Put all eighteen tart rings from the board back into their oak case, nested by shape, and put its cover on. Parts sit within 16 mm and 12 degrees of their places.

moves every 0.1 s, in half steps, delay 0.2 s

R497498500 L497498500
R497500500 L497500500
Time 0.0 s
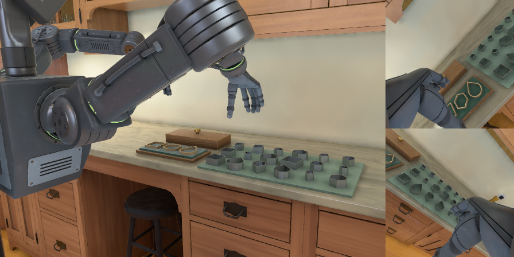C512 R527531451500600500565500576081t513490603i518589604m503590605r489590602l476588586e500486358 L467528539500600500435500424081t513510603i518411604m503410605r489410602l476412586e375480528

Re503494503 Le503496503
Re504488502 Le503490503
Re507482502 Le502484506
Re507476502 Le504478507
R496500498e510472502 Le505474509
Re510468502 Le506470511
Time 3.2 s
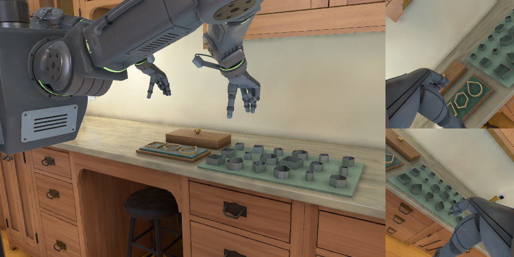C512 R527531451500600500565500576081t513489603i520589604m505590605r492534556l482532552e505471359 L465528539500600500436500424081t513510603i518411604m503410605r489410602l476412586e377465533

L370516543500478500500e387516508
L363518541500476500500e380524503
L360518538500476500500e377532495
L359520534500476500500e373542488
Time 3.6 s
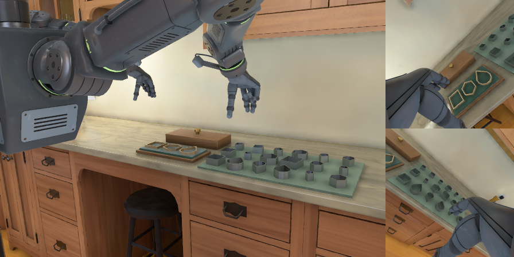C512 R526531451500600500565500576081t513489603i520589604m505590605r492534556l482532551e505471359 L449531545500600500443500418081t513510603i518411604m503410605r489410602l476412586e362467535

L358520532498476501500e373552481
R499498498 L358520529498476501500e372570474
L357520525498476501500e373590465
L356520520500474503500e375608456
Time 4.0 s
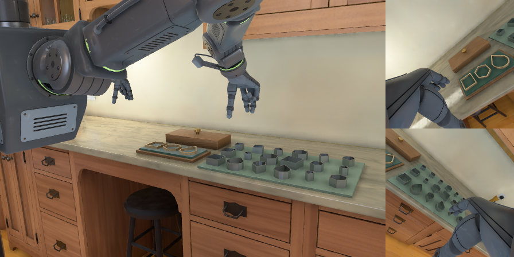C512 R526531451500600500565500576081t513489603i520589604m505590605r492534556l482532551e505471359 L430533551501600501453501412081t513510603i518411604m503410605r489410602l476412586e341473533

L356520518500474503500
L361520514500476503500
L377518511500480503500
L391514507501482502500e428570432
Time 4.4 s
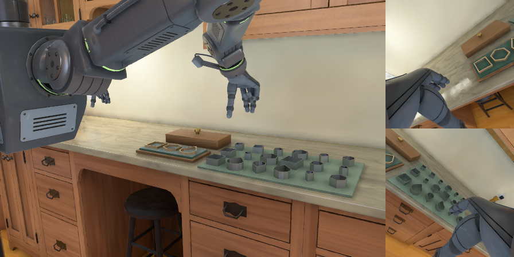C512 R526531451500600500565500576081t513489603i520589604m505590605r492534556l482532551e505471359 L404537556501600500467500405081t513510603i518411604m503410605r489410602l476412586e320490527

L399514506501482502500e438544432
L387514505500480503500e434532417
L372516502500478503500e431520401
L359516500500476503500e431506388
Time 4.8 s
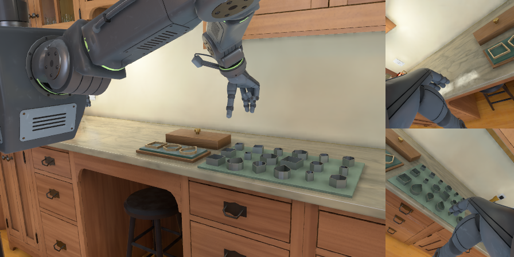C512 R526531451500600500565500576081t513489603i520589604m505590605r492534556l482532551e505470359 L386540558501600500478500403081t513510603i518411604m503410605r489410602l476412586e306503515

L354518496501476502500e439486382
L354516493501476502500e443466378
L357516491501476502500e456460384
L367514490500478503500e467470395
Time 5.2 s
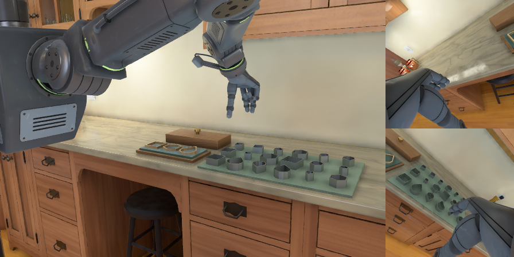C512 R526531451500600500565500576081t513489603i520589604m505590605r492534556l482532551e505471359 L365543558501600500490500400081t513510603i518411604m503410605r489410602l476412586e295505498

L382512489501480502500e480484410
L407510491500486500500e487496428
L434508492500490500500
L462504495
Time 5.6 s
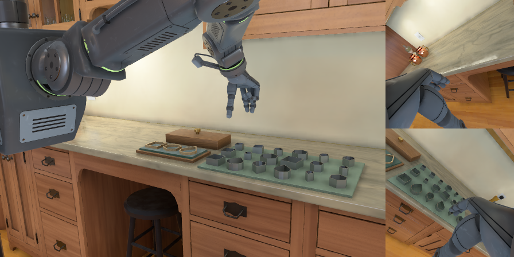C512 R526531451500600500565500576081t513489603i520589604m505590605r492534556l482532551e505471359 L343545557500600500503500400081t513510603i518411604m503410605r489410602l476412586e289500480

hold
L495500497
hold
hold
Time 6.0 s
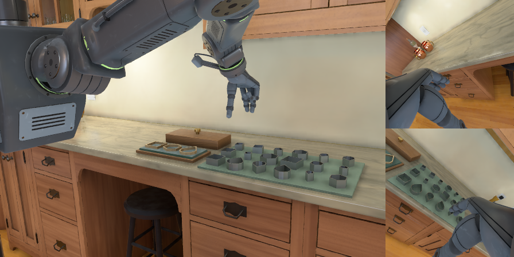C512 R526531451500600500565500576081t513489603i520589604m505590605r492534556l482532551e506470359 L334547556501600500507500400081t513510603i518411604m503410605r489410602l476412586e288500474

hold
hold
hold
L500498497
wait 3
R500500497
R505502491
R513506481497500503500
R523512468495500504500
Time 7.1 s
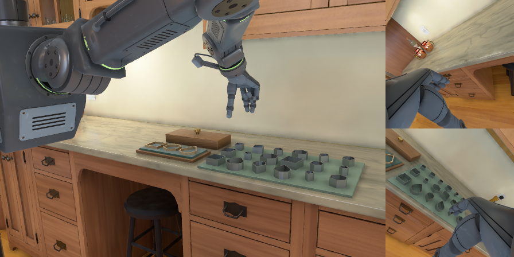C512 R526531451500600500565500576081t513489603i520589604m505590605r492534556l482532551e506470359 L334546556500600500507500400081t513510603i518411604m503410605r489410602l476412586e288500474

R528518456492500506500e493528472
R533528446492496509500e490536466
R533538439491494515500e491544464
R530550439491488518500e493556464
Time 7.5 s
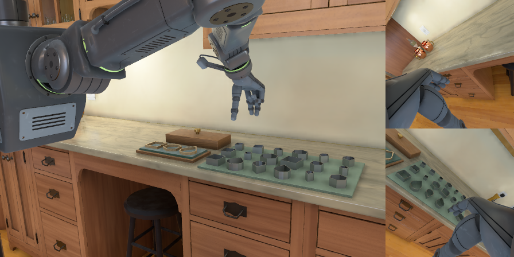C512 R529533447498600498565503576081t513489603i520589604m505590605r492534556l482532551e505474356 L334547556501600500507500400081t513510603i518411604m503410605r489410602l476412586e288500474

R521562444494480521500e497568468
R510572455496470524500e502578477 L499500498
R496580470500460528500e508588488
R482586491503450529500e517592504
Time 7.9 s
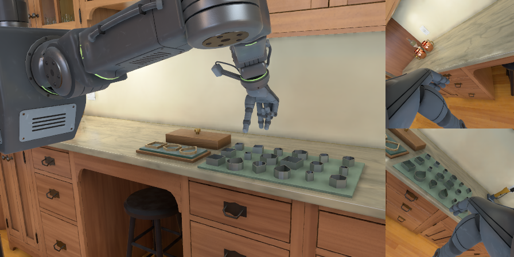C512 R534539438491599494562511578081t513489603i520589604m505590605r492534556l482532551e504482350 L334546556501600500507500400081t513510603i518411604m503410605r489410602l476412586e288501474

R470586514509440526500
R460584536513430523500
R455574553518424519500e531592550
R451562564521418513500e540558571
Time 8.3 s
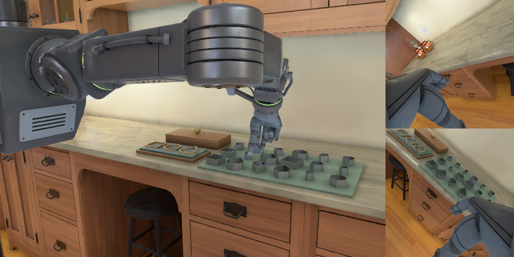C512 R532554434476596490536518592081t513489603i520589604m505590605r492534556l482532551e506496350 L334546556501600500507500400081t513510603i518411604m503410605r489410602l476412586e288501474

R453548572525414508500e544528585
R459534576527414501500e544506591
R469524570526416494500e542492595
R481512562524422488500e536480590
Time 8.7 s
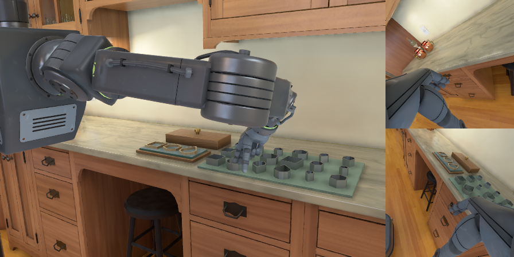C512 R524565443471595489492509599081t513489603i520589604m505590605r492534556l482532551e511508359 L334546556500600500507500400081t513510603i518411604m503410605r489410602l476412586e288501474

R496500552523428484500e530462584
R507490543520436481500e524454576
R517484533519444479500e519448567
R525480524516452479500e512446558 Le498496501
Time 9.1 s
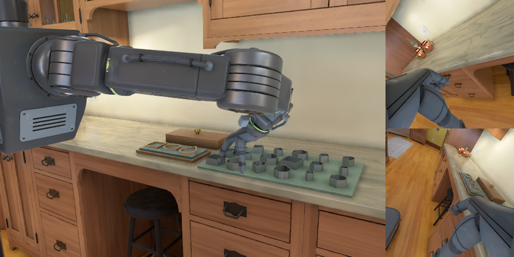C512 R521568455480598491449497586081t513489603i520589604m505590605r492534556l482532551e518506374 L334547556500600500507500400081t513510603i518411604m503410605r489410602l476412586e288501474

R530476517513460481500e507446549
R530476511512468483500e505454540
R526478507509476485500e502464527
R518484503e501474520
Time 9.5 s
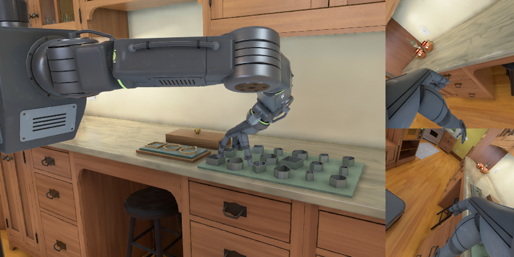C512 R524566460491600496428496569081t513489603i520589604m505590605r492534556l482532551e520498384 L334547556500600500507500400081t513510603i518411604m503410605r489410602l476412586e288500473

R511490501502492493500
hold
hold
hold
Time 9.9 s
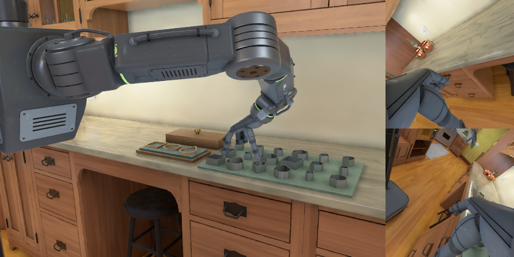C512 R529563461499600500419499559081t513489603i520589604m505590605r492534556l482532551e520493388 L334547556500600500507500400081t513510603i518411604m503410605r489410602l476412586e288500473

hold
hold
R497500497
R496498495
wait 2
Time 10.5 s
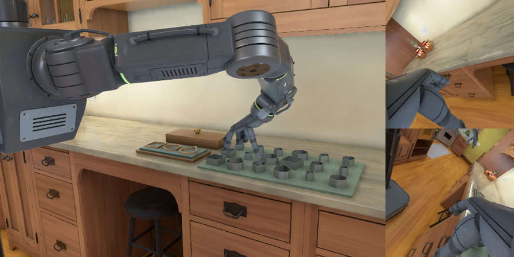C512 R529563461500600500419500558081t513489603i520589604m505590605r492534556l482532551e520492388 L334547556500600500507500400081t513510603i518411604m503410605r489410602l476412586e288500473

hold
hold
B503500502
B511500507
B522499513
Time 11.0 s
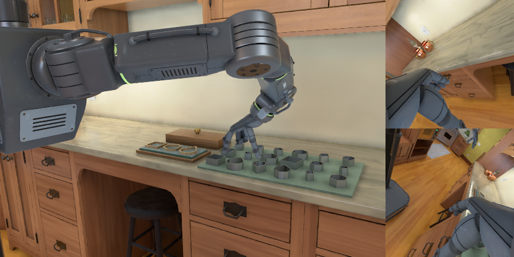C512 R529562461500600500419500558081t513489603i520589604m505590605r492534556l482532551e520492388 L334547556500600500507500400081t513510603i518411604m503410605r489410602l476412586e288500473

B533499520
B542499525
B549499530
B554499533
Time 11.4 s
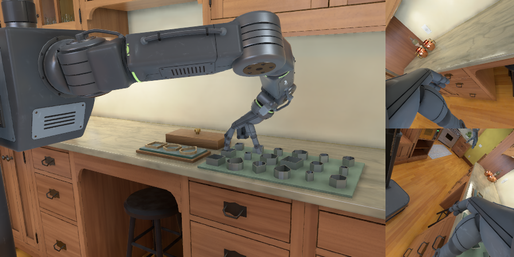C512 R532562471500600500417500555081t513489603i520589604m505590605r492534556l482532551e527492399 L334546559501600501511500401081t513510603i518411604m503410605r489410602l476412586e292500476

B557499534
B557499534
B555500533
B551500531
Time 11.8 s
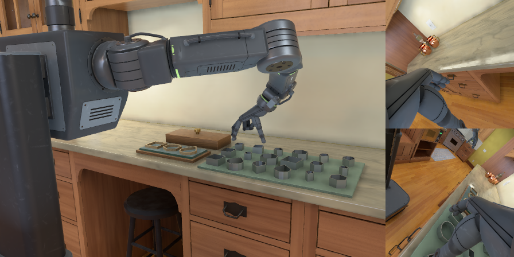C512 R542562502500600500412500547081t513489603i520589604m505590605r492534556l482532551e543492429 L337547571500600500520500402081t513510603i518411604m503410605r489410602l476412586e301500483

B544499527
B535499521
B525499515
B514499509
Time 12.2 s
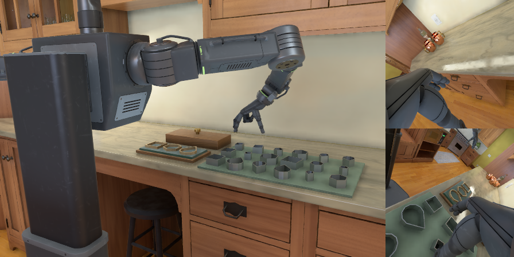C512 R548563533500600499408500539081t513489603i520589604m505590605r492534556l482532551e556492459 L337547583500600500529500404081t513510603i518411604m503410605r489410602l476412586e310500491

hold
hold
hold
hold
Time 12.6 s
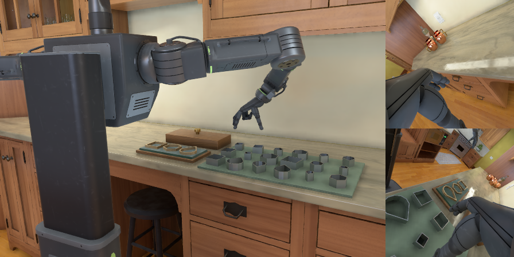C512 R549563543500600500407500536081t513489603i520589604m505590605r492534556l482532551e559492469 L337547586500600500532500405081t513510603i518411604m503410605r489410602l476412586e313500493

hold
hold
hold
hold
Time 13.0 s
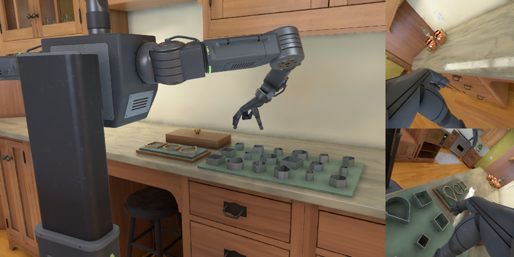C512 R549562542500600500407500536081t513489603i520589604m505590605r492534556l482532551e559492469 L336547585500600500532500405081t513510603i518411604m503410605r489410602l476412586e312500494

E499501
E484506
E457516
E430526
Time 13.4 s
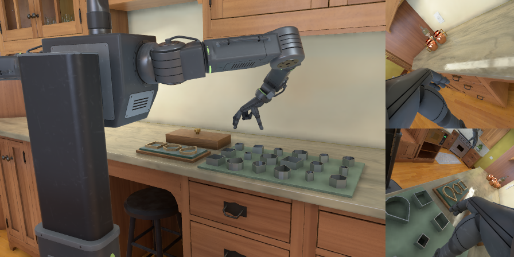C512 R549562542500600500407500536081t513489603i520589604m505590605r492534556l482532551e559492469 L337547585500600500532500405081t513510603i518411604m503410605r489410602l476412586e313500494

E418531
E429526
hold
hold
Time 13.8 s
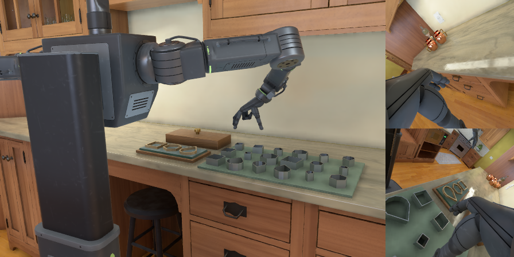C512 R549562542500600500407500536081t513489603i520589604m505590605r492534556l482532551e559492469 L337547586500600500532500405081t513510603i518411604m503410605r489410602l476412586e313500494

hold
hold
hold
hold
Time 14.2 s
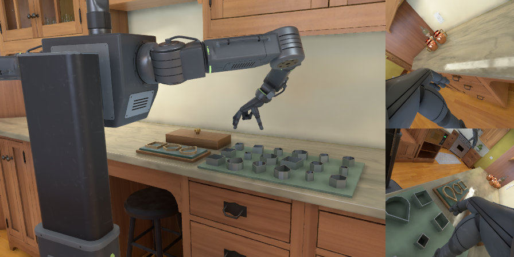C512 R549562542500600500407500536081t513489603i520589604m505590605r492534556l482532551e559492469 L337547585500600500532500405081t513510603i518411604m503410605r489410602l476412586e313500494

hold
R500524497t500504501i500493501m500496500e501522501
R500552497t500510501i500487501m500490500e502538504
R500582497t500511501i500486501m500488500e500556511 Le499500501
R500596497t500513500i500488500m500488500
R498588496t500512500i500489500m500488500
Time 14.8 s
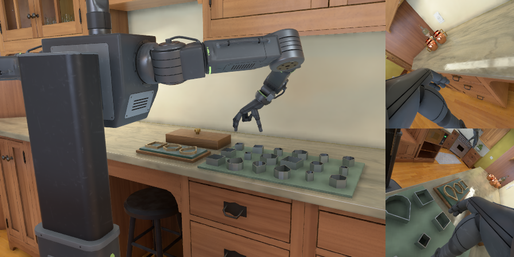C512 R549566542500600500407500536078t513493604i520582605m505586605r492534556l482532551e559495470 L336547585500600500532500405081t513510603i518411604m503410605r489410602l476412586e313500494

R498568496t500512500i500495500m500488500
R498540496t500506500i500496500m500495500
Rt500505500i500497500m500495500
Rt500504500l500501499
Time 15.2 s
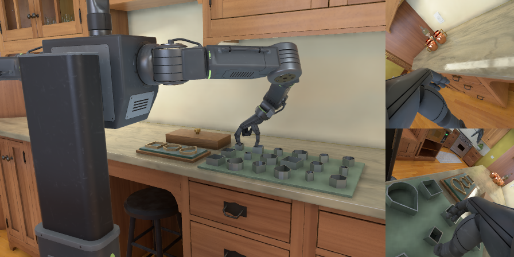C512 R549580542500600499407500536048t513509605i520568606m505570605r492534556l482532551e559503472 L337547586500600500532500405081t513510603i518411604m503410605r489410602l476412586e313500494

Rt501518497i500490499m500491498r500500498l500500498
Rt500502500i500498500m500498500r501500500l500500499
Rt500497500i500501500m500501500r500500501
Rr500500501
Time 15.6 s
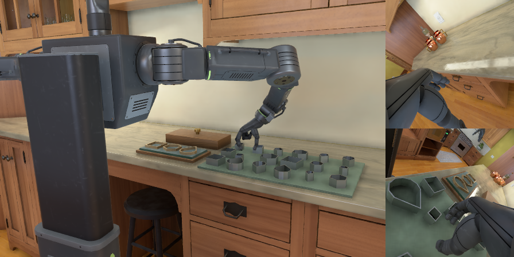C512 R549582542500600500407500536039t513514605i520565606m505566605r492534556l482533550e559504473 L337547585500600500532500405081t513510603i518411604m503410605r489410602l476412586e313500494

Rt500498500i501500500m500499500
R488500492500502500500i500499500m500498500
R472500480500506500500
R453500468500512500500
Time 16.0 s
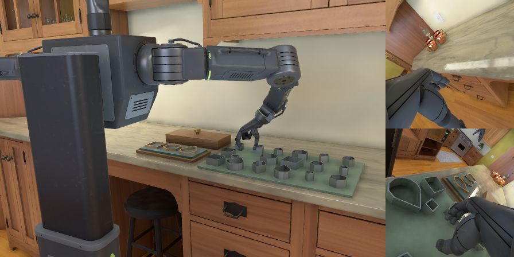C512 R549582542500600500407500536037t513514604i520564605m505565605r492534556l482532550e559504473 L337547585500600500532500405081t513510603i518411604m503410605r489410602l476412586e313500494

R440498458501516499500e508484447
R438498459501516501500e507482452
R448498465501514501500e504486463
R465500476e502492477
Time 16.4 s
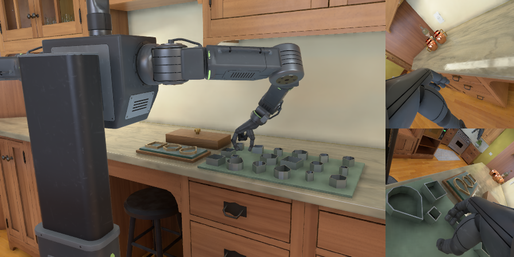C512 R543582538501600500409501541034t513516604i520563605m505563605r492534556l482532550e560503467 L337547585500600500532500405081t513510603i518411604m503410605r489410602l476412586e313500494

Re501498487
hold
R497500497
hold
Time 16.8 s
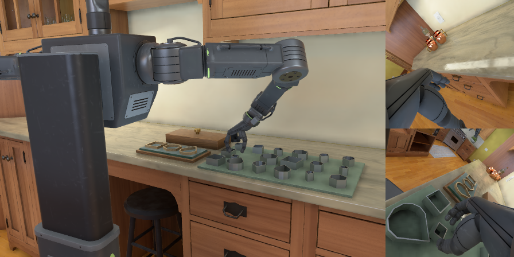C512 R536582534500600500411500546034t513516604i520563605m505563605r492534556l482532550e560501462 L337547585500600500532500405081t513510603i518411604m503410605r489410602l476412586e313499494

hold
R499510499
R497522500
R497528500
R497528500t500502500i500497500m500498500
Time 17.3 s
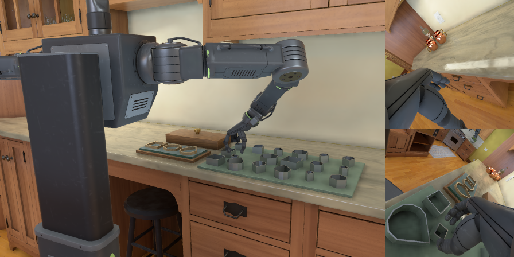C512 R536583534500600500411500546034t513516604i520563605m505563605r492534556l482532550e560501462 L337547585500600500532500405081t513510603i518411604m503410605r489410602l476412586e313499494

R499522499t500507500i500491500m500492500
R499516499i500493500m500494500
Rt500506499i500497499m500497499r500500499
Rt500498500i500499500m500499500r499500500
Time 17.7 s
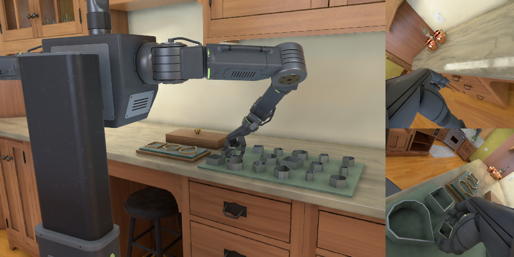C512 R535587534500600500411500546030t513518604i520560606m505560605r492534556l482532550e560503464 L337547586500600500532500405081t513510603i518411604m503410605r489410602l476412586e313499494

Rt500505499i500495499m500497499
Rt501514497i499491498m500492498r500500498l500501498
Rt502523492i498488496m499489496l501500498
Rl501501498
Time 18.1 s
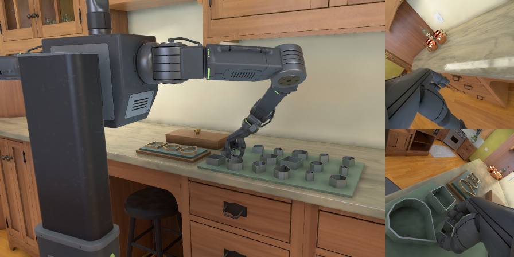C512 R535588534500600500411500546023t513520604i520556605m505557605r491534555l482532550e560504465 L337547585500600500532500405081t513510603i518411604m503410605r489410602l476412586e313499494

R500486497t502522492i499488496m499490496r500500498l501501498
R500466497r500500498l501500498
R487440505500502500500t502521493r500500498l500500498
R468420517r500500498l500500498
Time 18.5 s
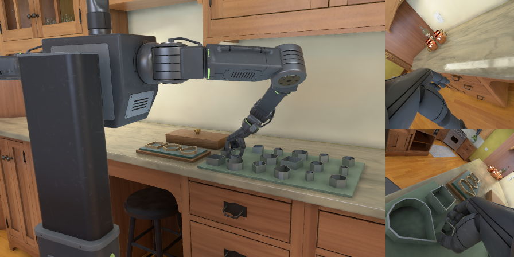C512 R535588534500600500411500546020t513523604i519555605m505555604r492534553l482533547e560504465 L337547585500600500532500405081t513510603i518411604m503410605r489410602l476412586e312499494

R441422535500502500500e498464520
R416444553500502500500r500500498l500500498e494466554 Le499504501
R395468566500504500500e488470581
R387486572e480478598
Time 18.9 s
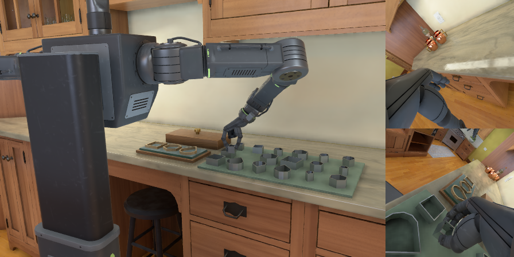C512 R531577537500600500412500547020t513523604i520555605m505555604r492534550l482534545e560500463 L337546585500600500532500405081t513510603i518411604m503410605r489410602l476412586e313499494

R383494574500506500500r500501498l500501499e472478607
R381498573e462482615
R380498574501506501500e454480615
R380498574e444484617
